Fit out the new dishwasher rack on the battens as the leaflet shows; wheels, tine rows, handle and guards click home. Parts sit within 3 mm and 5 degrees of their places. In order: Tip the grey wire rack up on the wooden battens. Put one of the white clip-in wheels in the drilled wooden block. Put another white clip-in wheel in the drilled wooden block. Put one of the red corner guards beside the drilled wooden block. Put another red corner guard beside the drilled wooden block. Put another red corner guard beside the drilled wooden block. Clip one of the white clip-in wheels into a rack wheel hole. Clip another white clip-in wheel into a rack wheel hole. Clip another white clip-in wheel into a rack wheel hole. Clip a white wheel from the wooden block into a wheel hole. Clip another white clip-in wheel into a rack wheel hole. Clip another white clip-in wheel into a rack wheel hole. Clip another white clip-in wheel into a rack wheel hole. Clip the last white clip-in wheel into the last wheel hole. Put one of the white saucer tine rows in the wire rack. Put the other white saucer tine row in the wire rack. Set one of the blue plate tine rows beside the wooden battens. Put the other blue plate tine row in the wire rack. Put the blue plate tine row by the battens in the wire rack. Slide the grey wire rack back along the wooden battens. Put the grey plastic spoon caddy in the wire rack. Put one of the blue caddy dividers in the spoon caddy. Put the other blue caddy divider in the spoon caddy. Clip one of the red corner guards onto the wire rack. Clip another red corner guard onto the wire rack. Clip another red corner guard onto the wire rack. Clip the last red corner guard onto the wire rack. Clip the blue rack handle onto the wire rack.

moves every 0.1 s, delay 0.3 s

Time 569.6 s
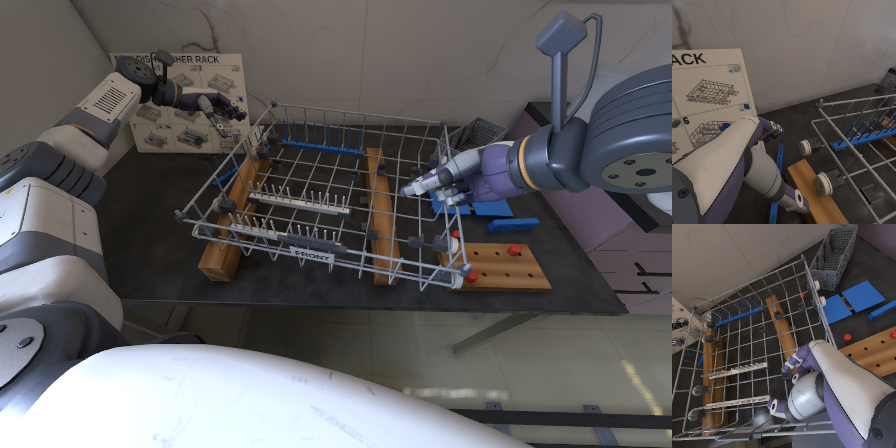C551 R530562318418557508543550575027t516518625i515576626m507543574r490540566l479539560e630553264 L424589414563576486479499402096t515511623i521395624m504394625r488394622l472398603e392559316

L499499497495487509500t500487500i500512500m500512500r500511500l500509499
L499499497495486509500t500489500i500512500m500512500r500511500l500509499
L498499497495486509500t500491500i500512500m500512500r500512500l500505500
L498500498494486509500t500500499i500502500m500501500r500507500l500502500
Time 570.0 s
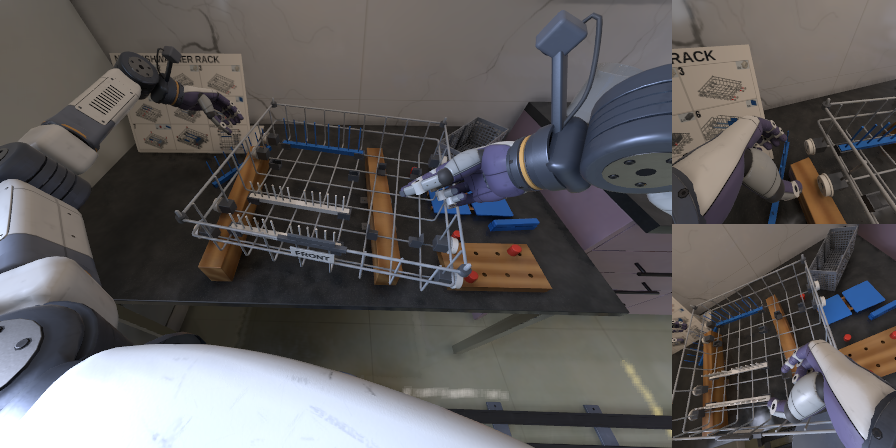C551 R530562318418557508543550575027t515518625i515576626m507543574r490540566l479539560e630553264 L424588413559580490490495401064t515491625i521412625m504412625r488411622l473416610e388558312

L498502497494485509500t501487497i500508499m500504499r500507500l500503500e499490500
L499504497494485509500t500499500i500502500m500501500
L497506496495485510500t501484497i500511498m500507499
L497509495495486510500t500504501i500499500m500501500
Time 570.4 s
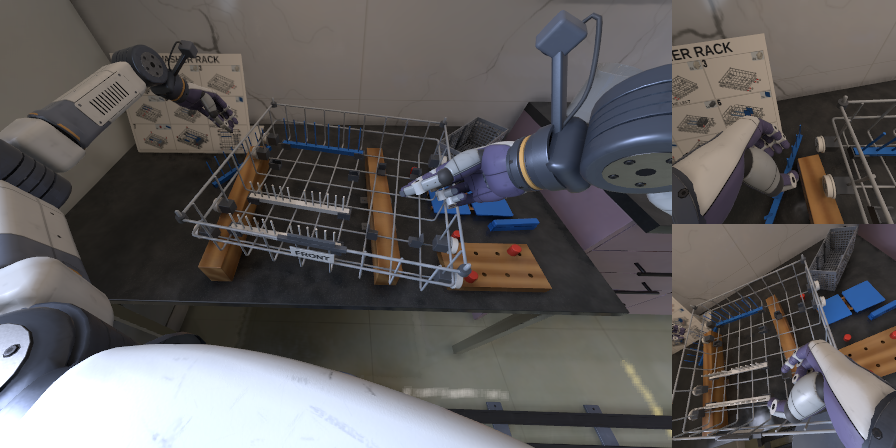C551 R530562318418557508543550575027t516518625i515576626m507543574r490540566l479539560e630553264 L422588412548587495515486402035t515478624i521428625m504427626r488426622l473426609e386554310

L496511495494486509500t501488497i500508498m500504499
L496512495494486509500t499508502i500497501m500501501
L495513495494486509500
L496513495495486509500t499509502
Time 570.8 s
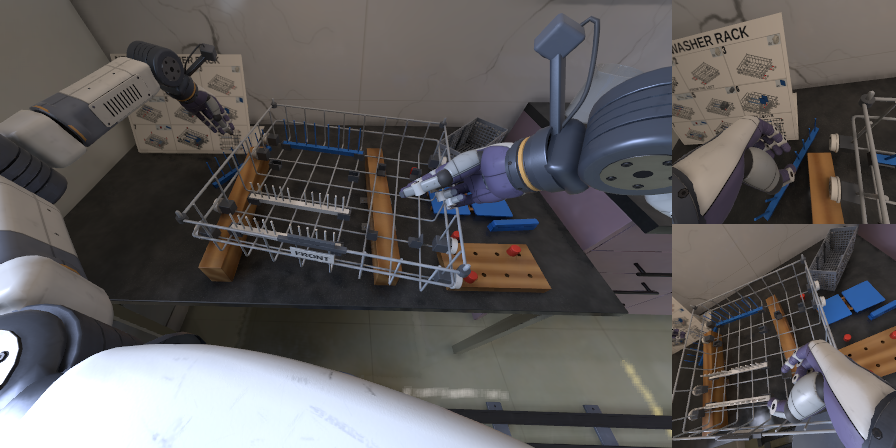C551 R530563318418557508543550575027t516518625i515576626m507543574r490540566l479539560e630553264 L421592411536593497538482409020t516468623i521434624m504430625r488430622l473428609e386552311

L496513495495486509500
L496513495495486509500
L496514496495488508500e510498510
L496517496496491507500
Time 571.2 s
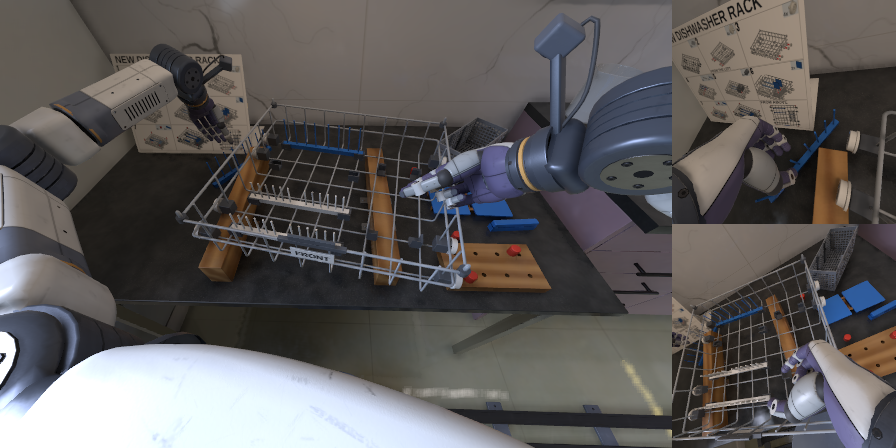C551 R530563318418557508543550575027t516518625i515576626m507543574r490540566l479539560e630553264 L418597408525597496559482421028t515474624i521432625m504431626r488431622l473428609e389552313

L498519498497494504500
L499518499498497502500
L500514500
L500509500
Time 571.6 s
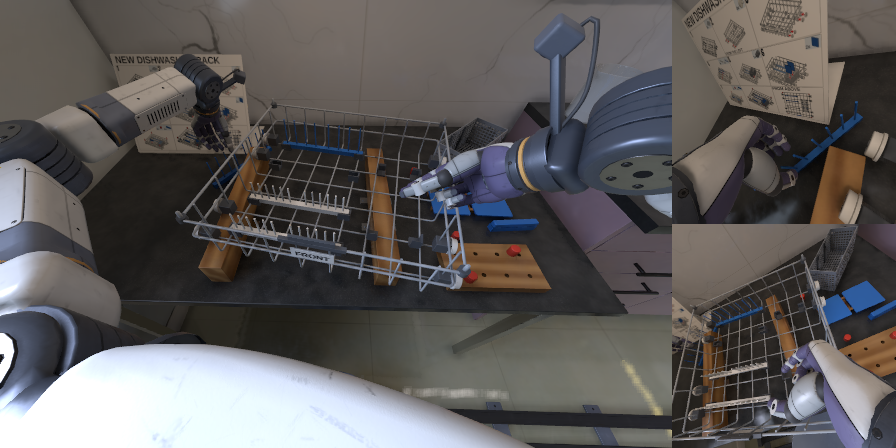C551 R530563318418557508543550575027t516518625i515576626m507543574r490540566l479539560e630553264 L416604406514599493574485434029t515475624i521432625m504431626r488431622l473428609e392552317

hold
hold
hold
L500504500
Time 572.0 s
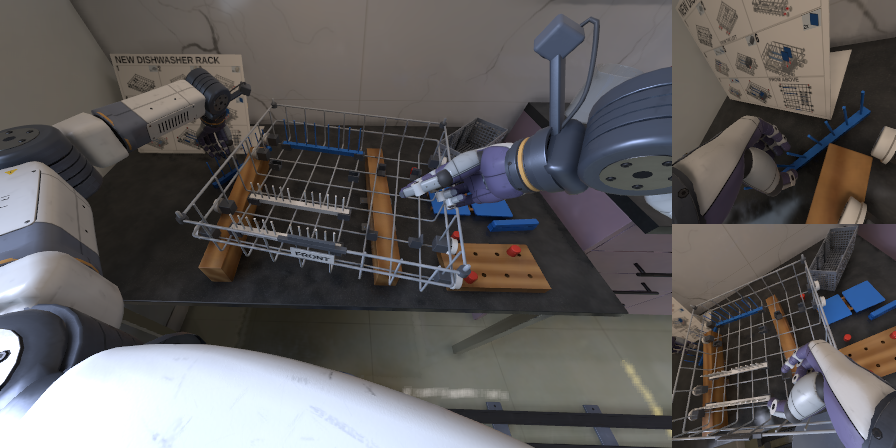C551 R530563318418557508543550575027t515518625i515576626m507543574r490540566l479539560e630553264 L416610406512599491576485436029t515475624i521432625m504431626r488431622l473428609e394554318

L500509500
L500514501
L500518501
L500519501500501500500
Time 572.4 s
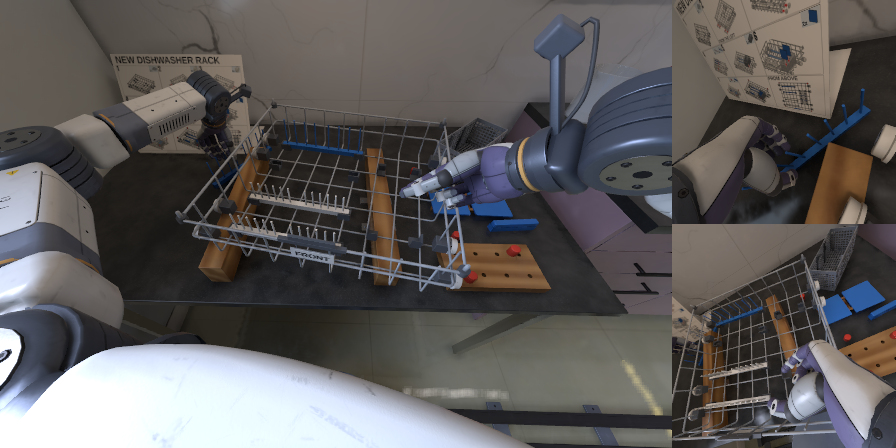C551 R530563318418557508543550575027t516518625i515576626m507543574r490540566l479539560e630553264 L416611406513599491576485436029t515475624i521432625m504431626r488431622l473428609e394554318

L500517501
L500514500
L500512500
L500509500
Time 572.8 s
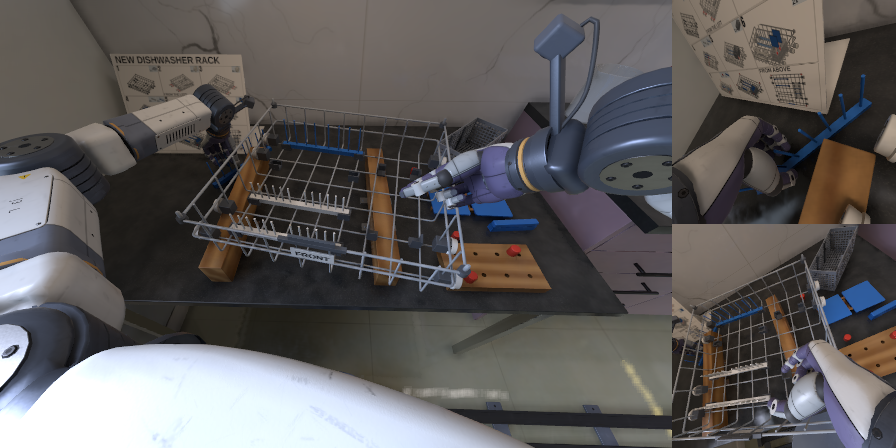C551 R530563318418557508543550575027t516518625i515576626m507543574r490540566l479539560e630553264 L416619406513599491575485436029t515475624i521432625m504431626r488431622l473428609e394557318

L500507500
hold
hold
L501502500500500499500t500494500i500504500m500505500r500506500l500505500
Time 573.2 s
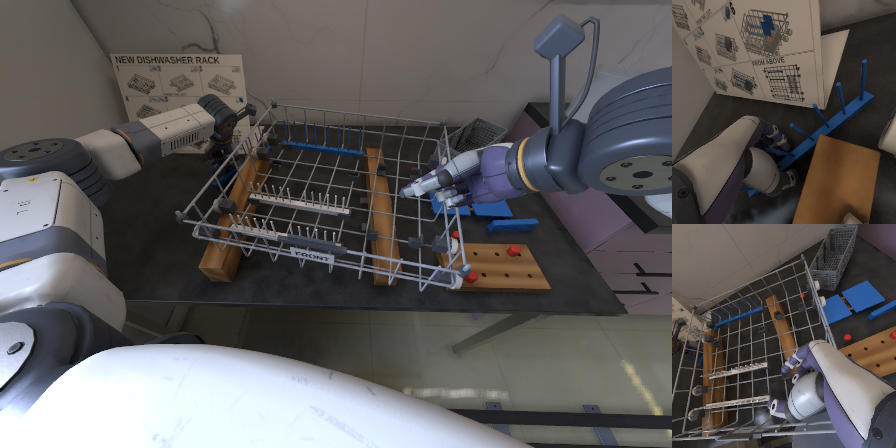C551 R530563318418557508543550575027t516518625i515576626m507543574r490540566l479539560e630553264 L416623406512599491575485436029t515475624i521432625m504431626r488431622l473428609e395559318

hold
Li500504500m500505500r500506499l500505500
Lt500496500i500505500m500505500r500506499l500505500
Lt500496500m500505500r500506500l500505500
Lt500496500i500505500m500505500l500505500
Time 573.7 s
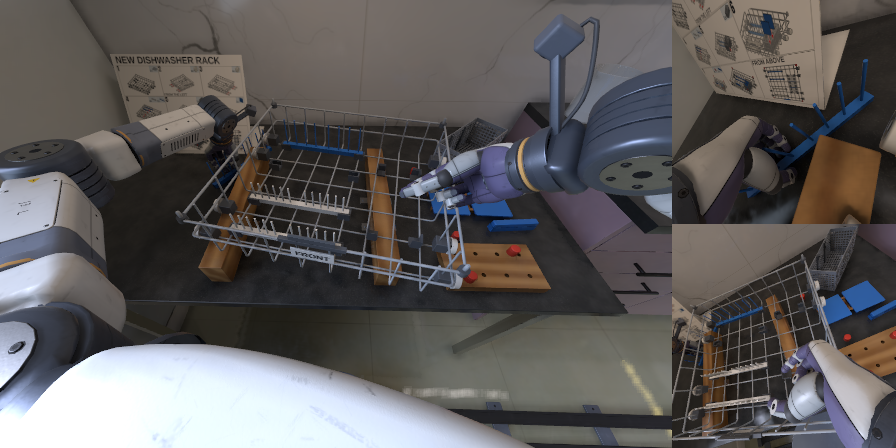C551 R530563318418557508543550575027t516518625i515576626m507543574r490540566l479539560e630553264 L416624407513599492575485436021t515471624i521434625m504435625r488435622l472432609e395559319

Lt500495500i500505500m500506500r500505500l500505500
Lt500501500i500503500m500501500r500505500l500505500
Lt501489496i500504498m500503498r500503500l500504500
Lt502478492i500509496m501505497
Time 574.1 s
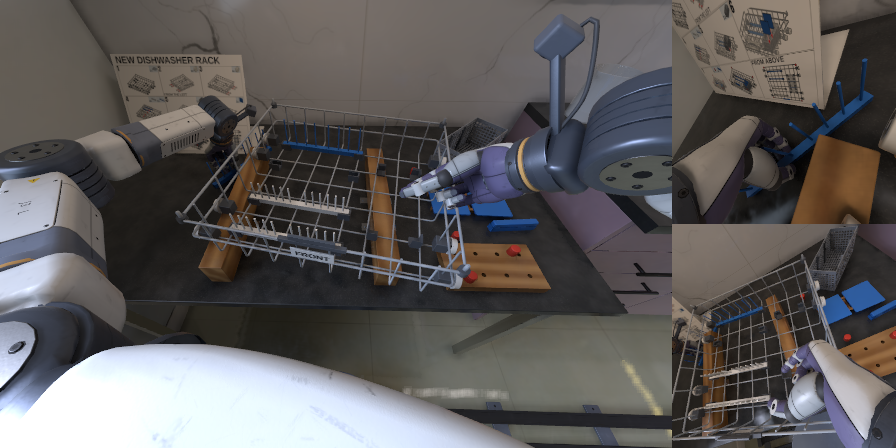C551 R530563318418557508543550575027t516518625i515576626m507543574r490540566l479539560e630553264 L416624407513599492575485436013t515467625i521439625m504441626r488442622l472438609e395559318

Lt503470487i499513494m501507496r500504498
Lt503472488i499513495
Li499514495m500508497r501505498l500501500
Lt503474489
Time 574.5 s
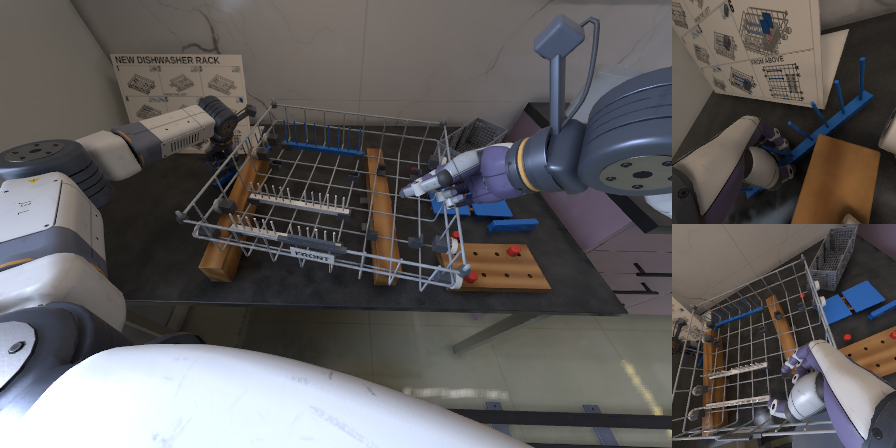C551 R530563318418557508543550575027t516518625i515576626m507543574r490540566l479539560e630553264 L416624407513599492575484436010t515467624i521441625m504442625r488445622l472443609e395559318

hold
L500500500m500508496
L500497500
L500491500
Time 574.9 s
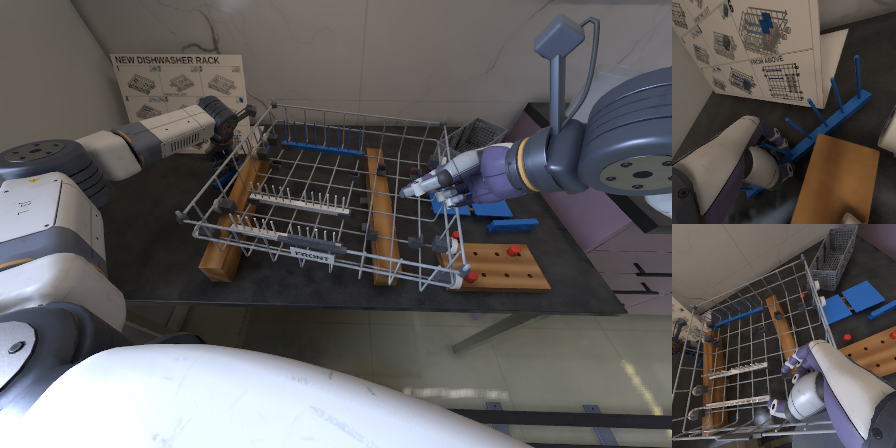C551 R530563318418557508543550575027t516518625i515576626m507543574r490540566l479539560e630553264 L416624406513599491575484435008t515465624i521440625m504442626r488444622l472444609e395559318

L500479500e498488500
L500467500
L499456500
L500450500t500475489i500516494
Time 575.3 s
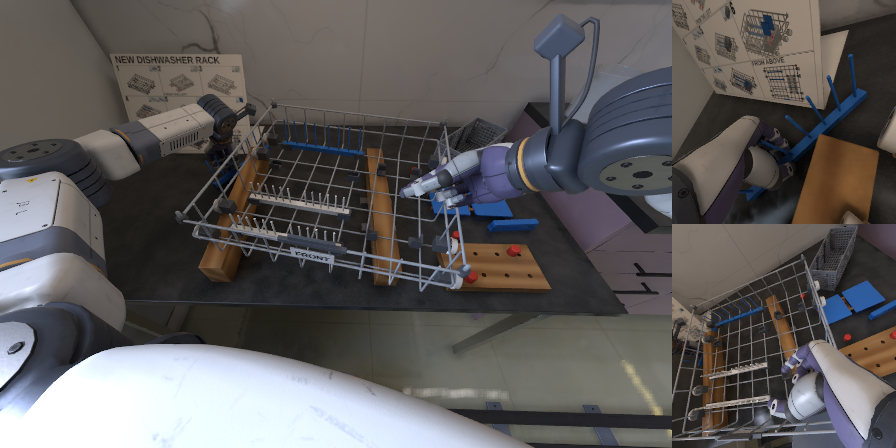C551 R530563318418557508543550575027t516518625i515576626m507543574r490540566l479539560e630553263 L416622406513599491575484435008t516465624i521440625m503443625r488446622l472444609e395559318

L500446500
L500445500
L500443500
L502443500500501500500e507477504
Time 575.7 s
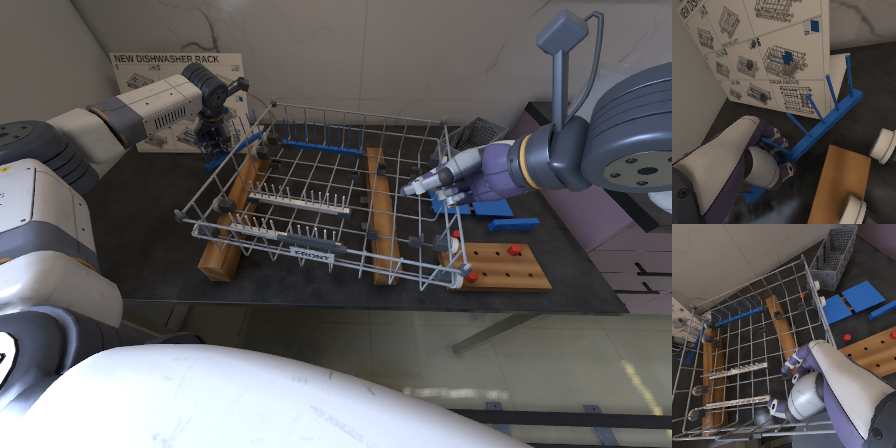C551 R530562318418557508543550575027t516518625i515576626m507543574r490540566l479539560e630553264 L416607406513599492575484436008t517464624i521440625m503443625r488446621l472444609e393551318

L509448501500504501500e510477505
L519455502500507501500e513480506
L531463503501511500500
L542470503501516500500
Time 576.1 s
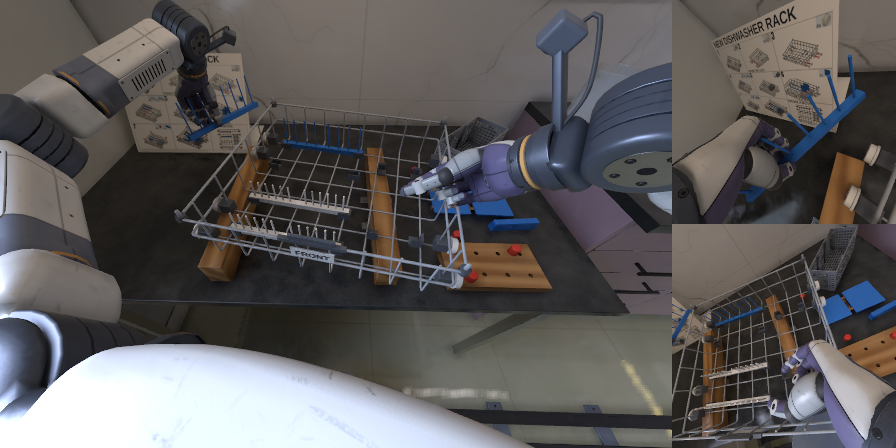C551 R530562318418557508543550575027t516518625i515576626m507543574r490540566l479539560e630553264 L416580406513599492574484435008t516464624i522440626m503443625r488446622l472444609e395543319

L547476502501518501500
L547480499501518501500
L547487491501519501500t499475490m501507497
L546495482501519500500
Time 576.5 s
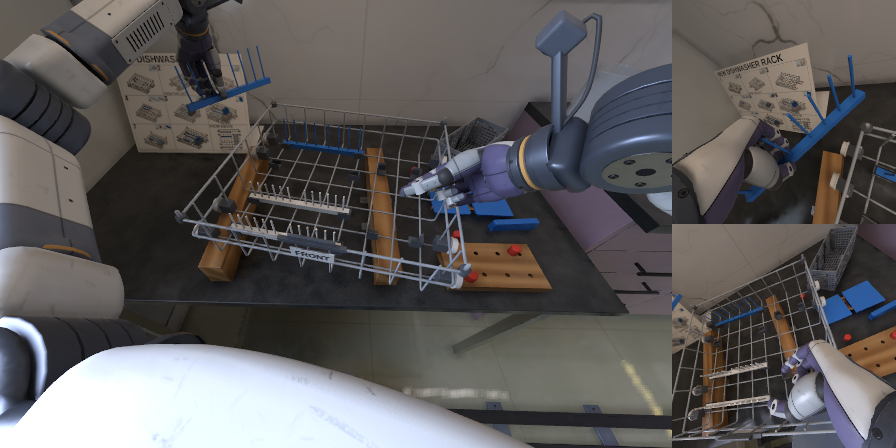C551 R530562318418557508543550575027t516518625i515576626m507543574r490540566l479539560e630553264 L426565407512599491566485426008t516464624i522440626m503443625r488446622l472444609e402536322

L544503475500519500500e498500499
L543507471500519500500e496501498
L544509469501519500500e497503499
L542511469501519500500
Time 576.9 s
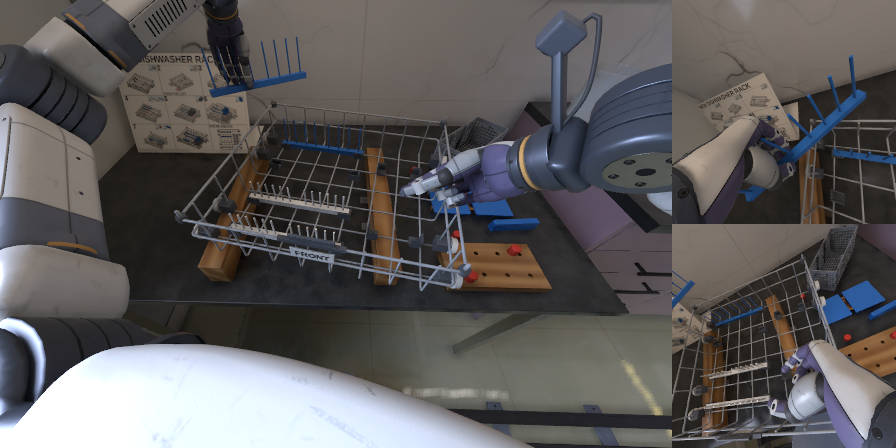C551 R530562318418557508543550575027t516518625i515576626m507543574r490540566l479539560e630553264 L449557404507599489540488409008t516465624i522440625m504443625r488446622l472444609e406534325

L535518474500519500500
L528527479500519500500
L517539488500519500500
L507547494500518500500
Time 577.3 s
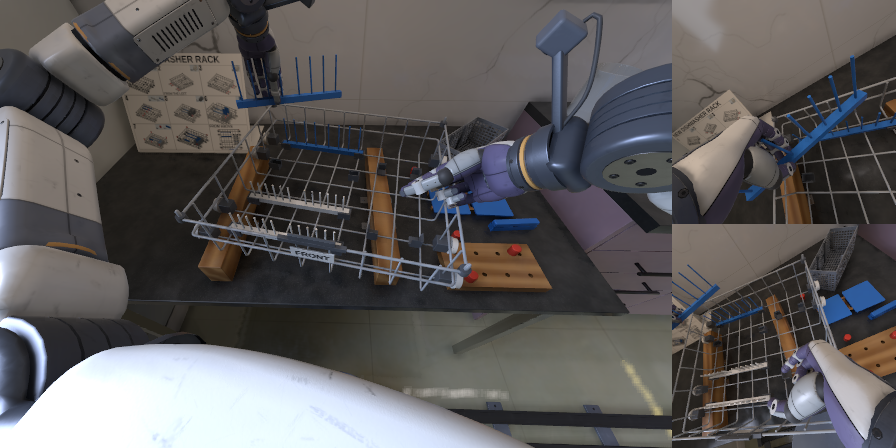C551 R530562318418557508543550575027t516518625i515576626m507543574r490540566l479539560e630553264 L465560393503599489516489402008t516465624i522440625m504442625r488446622l472444609e405535324

L502550497501517500500e487520494
L501547498501515500500e489516494
L501538498500510500500
L500527499500506500500t498475489r500505498
